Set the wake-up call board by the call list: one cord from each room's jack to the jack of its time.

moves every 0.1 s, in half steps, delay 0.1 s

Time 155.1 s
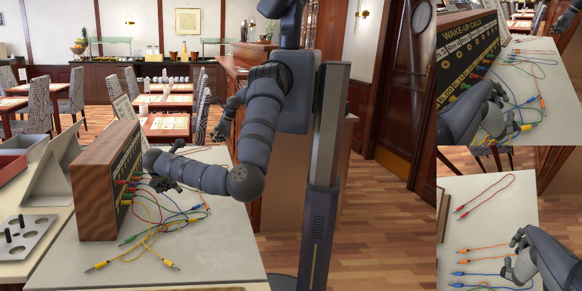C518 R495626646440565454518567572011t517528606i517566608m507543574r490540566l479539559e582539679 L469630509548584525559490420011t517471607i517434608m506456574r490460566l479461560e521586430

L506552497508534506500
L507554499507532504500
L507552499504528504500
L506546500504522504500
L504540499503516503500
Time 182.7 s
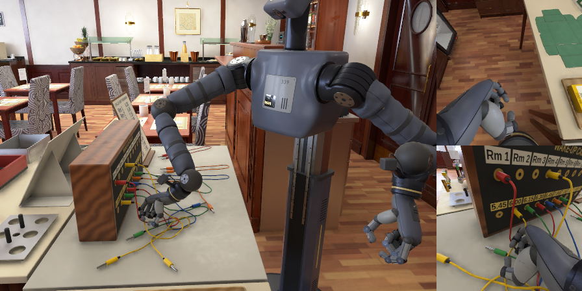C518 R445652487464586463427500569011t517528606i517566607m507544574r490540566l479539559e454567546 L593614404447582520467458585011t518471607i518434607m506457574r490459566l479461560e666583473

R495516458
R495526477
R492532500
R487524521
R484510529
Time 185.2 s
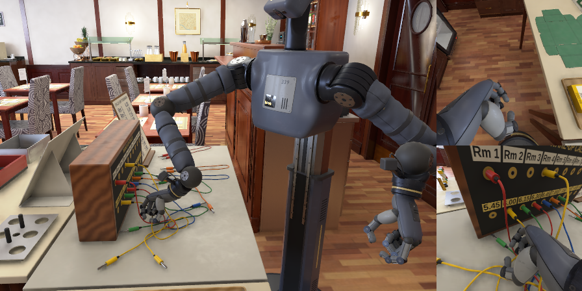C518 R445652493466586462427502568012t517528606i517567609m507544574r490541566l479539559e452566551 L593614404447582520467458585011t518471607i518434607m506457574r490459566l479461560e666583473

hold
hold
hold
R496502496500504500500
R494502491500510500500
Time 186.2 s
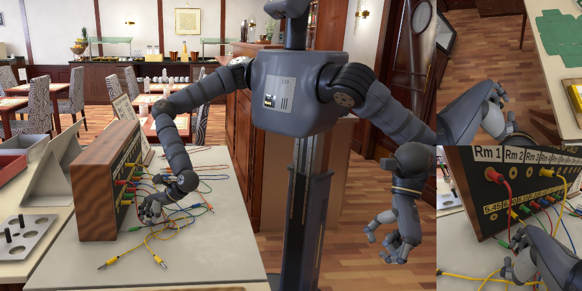C518 R443652490462586466435501576011t517528606i518566608m507544574r490541566l479539559e454568547 L593614404447582520467458585011t518471607i518434607m506457574r490459566l479461560e666583473

R487506484501520501500
R486508483501520501500
R486512486501520501500
R489522494500514500500
R490530507500508500500
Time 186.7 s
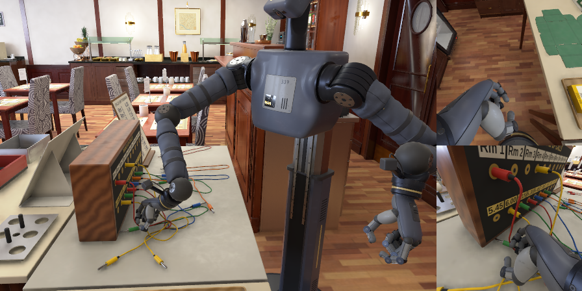C518 R439654486455586476453500588011t517528606i518566608m507544574r490541566l479539559e459571539 L593614404447582520467458585011t518471607i518434607m506457574r490459566l479461560e666583473

R486520520
R484508529
R484506529
R486510525
R490516518i499501501
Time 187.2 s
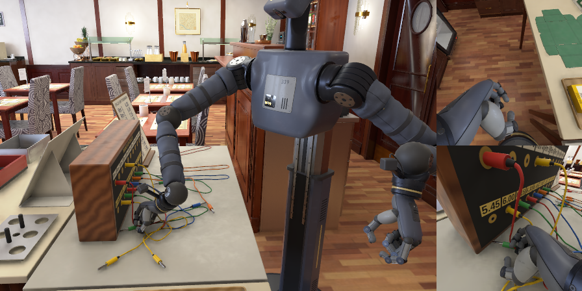C518 R436658491454586477456500590011t517528606i518565607m507544574r490541566l479539559e459573542 L593614404447582520467458585011t518471607i518434607m506457574r490459566l479461560e666583473

R496522513
R498524507i498504503
R499524504i498507505r500500501
R499522504i497508505
Ri497509506
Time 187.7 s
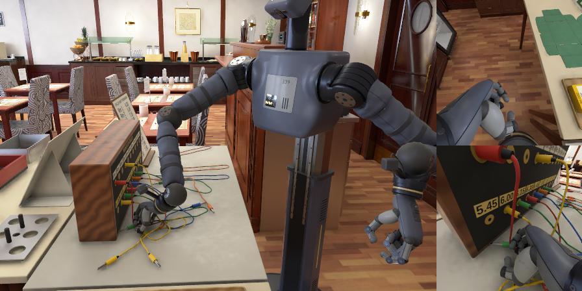C518 R434660493453585478456499590008t517528606i519560604m507544574r490541566l479539559e459574543 L594614404447582520467458585011t518471607i518434607m506457574r490459566l479461560e666583473

Ri497510507
Ri497511507
R497518506i496512507r500500499
R504506510i496513507
R514492517i496513507
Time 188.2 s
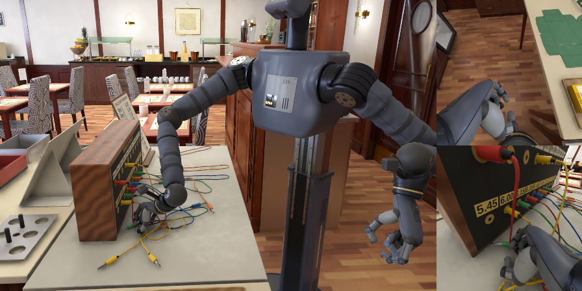C518 R434660493453585478456499590009t517528606i518562605m507544574r490540566l479539559e459574543 L594614404447582520467458585011t518471607i518434607m506457574r490459566l479461560e666583473

R518476521496500496500i497511505
R522466520i498506503
R524468516i499502501
R520476512i499499499
R510486507i500496498
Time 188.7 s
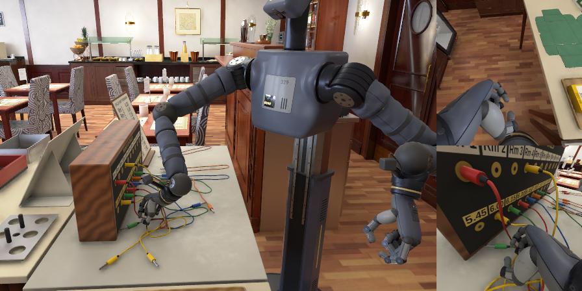C518 R439654497455586477456501590016t517528606i516574613m507544574r490540566l479539559e455570548 L593614404447582520467458585011t518471607i518434607m506457574r490459566l479461560e666583473

Ri500495497
Ri500495497
R500500500i500496497
Ri500496498
hold
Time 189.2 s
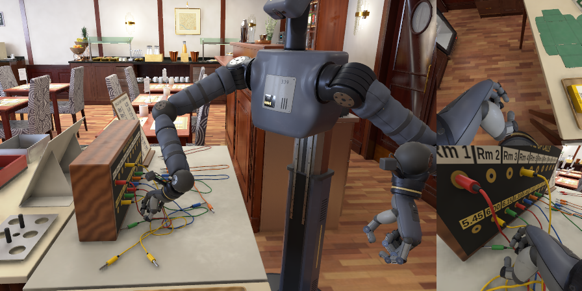C518 R441652499455586477456501590012t517528606i517568609m507544574r490540566l479539559e454569549 L593614404447582520467458585011t518471607i518434607m506457574r490459566l479461560e666583473

R501500499i500498499
hold
hold
hold
R512504469500500503500e512502463
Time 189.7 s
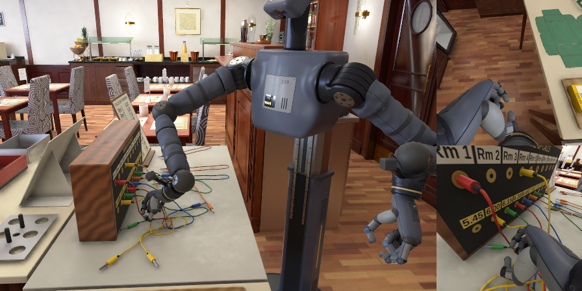C518 R441652498455586477456501590011t517528606i518565607m507544574r490540566l479539559e454569549 L593614404447582520467458585011t518471607i518434607m506457574r490459566l479461560e666583473

R519508437500500506500e525500428
R507512418498496507500e534502420
R488518419499492504500
R471516450499492501500
R461512491499492501500
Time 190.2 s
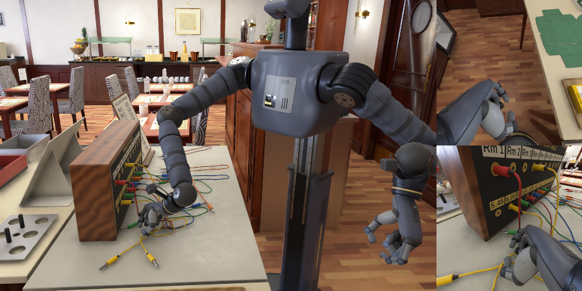C518 R441655481452584474453500588011t517528606i518565607m507544574r490540566l479539559e461570533 L593614404447582520467458584011t518471607i518434607m506457574r490459566l479461560e666583473

R466506533500490500500
R479502562499490499500
R491502568499492499500
R496502565500494500500
R496500562500496500500
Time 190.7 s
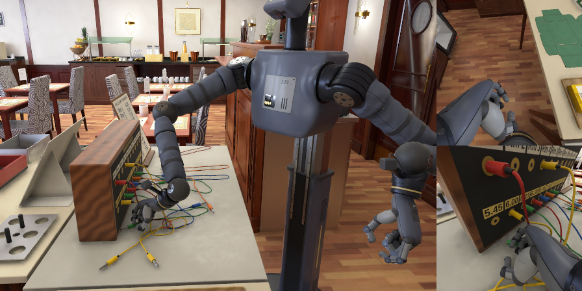C518 R435656492455584470446500584011t517528606i518565607m507544574r490540566l479539559e456568542 L593614405447582520467458585011t518471607i518434607m506457574r490459566l479461560e666583473

R495500558500496500500i500500501
R495502538l500500501
hold
hold
R499502501
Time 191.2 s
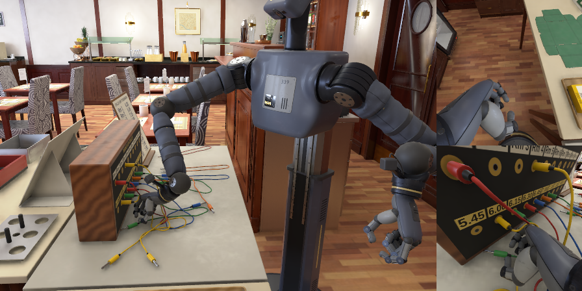C518 R434656502455584469444500583011t517528606i518565608m507544574r490540566l479539560e452566551 L593614405447582520467458585011t518471607i518434607m506457574r490459566l479461560e666583473

R497502500
R489508497499492499500i500500499
R480516491500486497500l500499500
R482520493500488497500
R492524494499492499500
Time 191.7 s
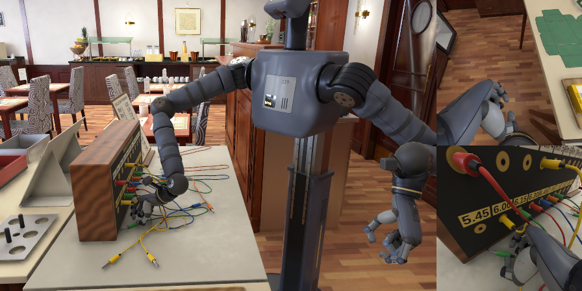C518 R432658501458585468439500579011t517528606i518565607m507544574r490540566l479539560e452566551 L593614405447582520467458585011t518471607i518434607m506457574r490459566l479461560e666583473

R496524496
R499522499
Ri499501500l501501500
R497508503m499500501
hold
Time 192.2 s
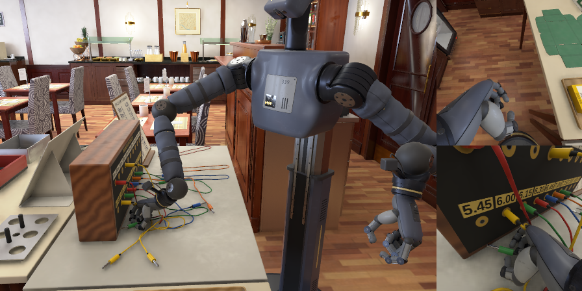C518 R432662500459585467437500578011t517528606i517566607m507544574r490540566l479538560e453568550 L593614404447582520467458585011t518471607i518434607m506457574r490459566l479461560e666583473

hold
Rr500500501
Rt500504500i500496500l499500500
Rt500505500
Ri501495500
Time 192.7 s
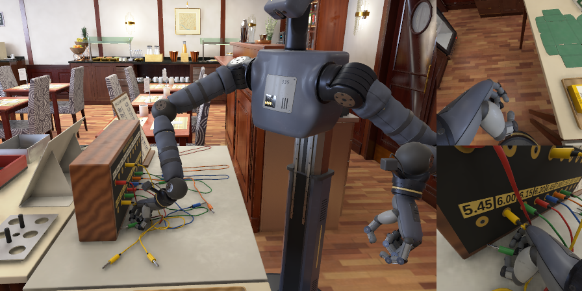C518 R431662500459585467437500578009t517530606i517565608m506543574r490540566l479539559e453568550 L593614404447582520467458585011t518471607i518434607m506457574r490459566l479461560e666583473

Ri501495500m501500500
Ri501495500
Rt500501500i500495500
Rt500499500i500499500
Rt501505497i501493496m500500499r500500498l500500499
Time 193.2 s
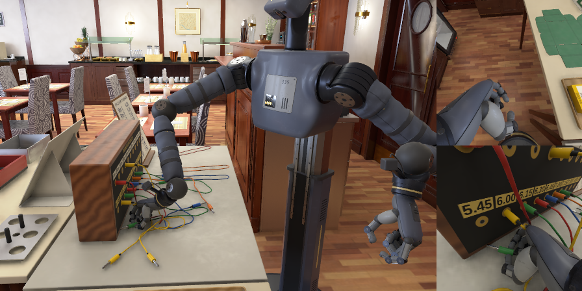C518 R431662500459585467437500578003t517533607i518559608m507543574r490540566l479539559e453568550 L593614404447582520467458585011t518471607i518434607m506457574r490459566l479461560e666583473

Rt502513493i503487492m500500497r500500497l500500497
Rt502518490i503482489l501500497
Rm500500497r500500497
Rm500500497r500500497l501501497
Rt503518490i501484490m500500497
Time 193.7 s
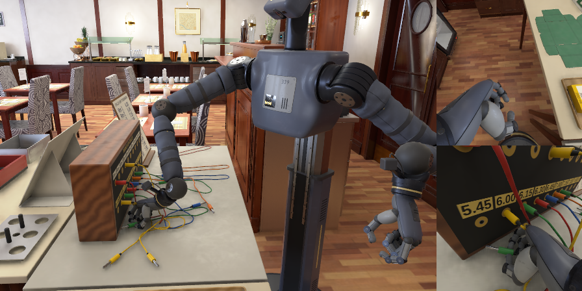C518 R431662500459585467437500578001t517535606i520557607m507543571r490540563l479539556e453568551 L593614405447582520467458585011t518471607i518434607m506457574r490459566l479461560e666583473

Rm500500497r500500497
Ri502483490m500500497r500500497l500500498
R501504499
R506494489m500500497r500501497l500500498
R512484478497500497500
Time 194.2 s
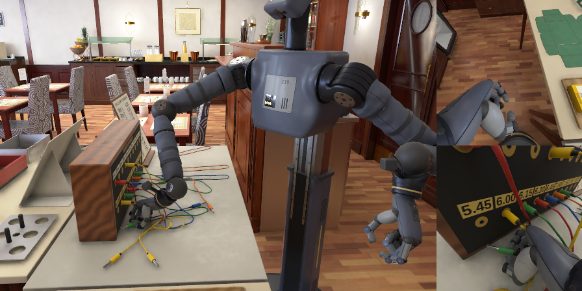C518 R432662500459585467437500578000t517535606i519557607m507543566r490540559l479540553e453568551 L593614405447582520467458585011t518471607i518434607m506457574r490459566l479461560e666583473

R520478463497500494500
R529478449497500491500t503518489m500501498r499501499l500501499
R540476435497500491500
R549476436502500493500
R554480444501500496500m500501499r500501499l500501499
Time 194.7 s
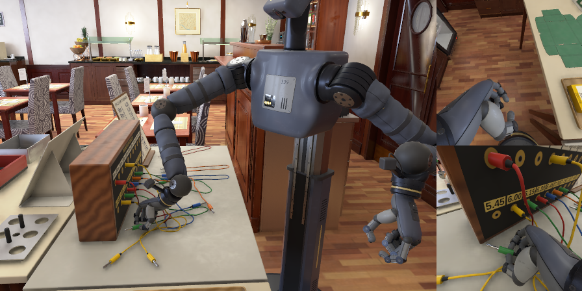C518 R438657490464586464437506578001t517535606i519557607m507544563r490541557l479541551e454567546 L593614405447582520467458585011t518471607i518434607m506457574r490459566l479461560e666583473

R553480454500500497500
R547482462
R537482469
R520472483
R506456494499502499500
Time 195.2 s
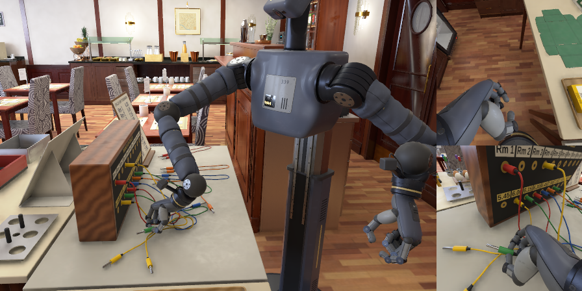C518 R452651477466587464437507577001t517535606i519557607m507545562r490542556l478542551e459567535 L593614404447582520467458585011t518471607i518434607m506457574r490459566l479461560e666583473

R500440500
R499422501497502497500
R500408503496504496500
R498398507494508494500
R497396520492512489500
